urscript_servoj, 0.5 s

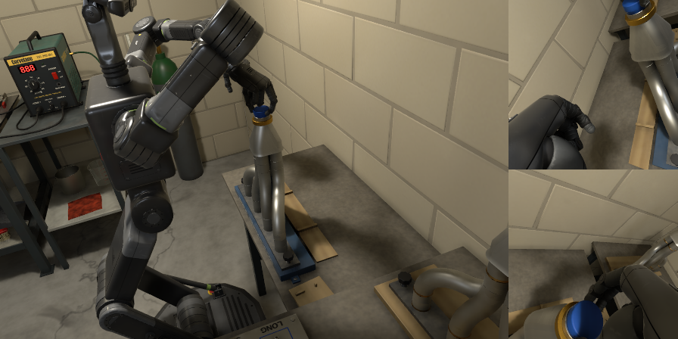R joints 134 19 -105 120 -78 99 -43, 346 -77 427, 0 1 -100, 70 -71 -1, 38, tips 16 19 124, 25 72 126, 6 70 125, -10 43 56, -22 42 51. L joints 134 68 -117 129 104 -56 13, 354 193 396, -3 0 -100, -69 72 2, 36, tips 15 -12 124, 15 -81 125, 6 -44 74, -10 -40 66, -21 -39 59. Torso joints 368. Base. Camera 69 -1062 876, 19 82 -53, 94 -31 -13
servoj([2.3338, 0.3256, -1.8311, 2.0942, -1.3657, 1.7201, -0.7452]) # right
rq_move(155) # right
set_thumb([0.016, 0.019, 0.124]) # right
set_index([0.025, 0.072, 0.126]) # right
set_middle([0.006, 0.070, 0.125]) # right
set_ring([-0.010, 0.043, 0.056]) # right
set_little([-0.022, 0.042, 0.051]) # right
servoj([2.3345, 1.1902, -2.0400, 2.2493, 1.8102, -0.9841, 0.2315]) # left
rq_move(160) # left
set_thumb([0.015, -0.012, 0.124]) # left
set_index([0.015, -0.081, 0.125]) # left
set_middle([0.006, -0.044, 0.074]) # left
set_ring([-0.010, -0.040, 0.066]) # left
set_little([-0.021, -0.039, 0.059]) # left
set_torso([0.368])
set_base([0.000, 0.000, 0.0000])

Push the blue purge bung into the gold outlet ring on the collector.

servoj([2.3203, 0.3202, -1.8403, 2.1054, -1.3786, 1.7105, -0.7271]) # right
rq_move(195) # right
set_thumb([0.020, 0.056, 0.111]) # right
set_index([0.021, 0.051, 0.120]) # right
set_middle([0.006, 0.052, 0.118]) # right
set_little([-0.021, 0.041, 0.052]) # right
set_thumb([0.015, -0.011, 0.124]) # left
set_index([0.015, -0.082, 0.125]) # left
set_base([0.000, 0.000, 0.0001])
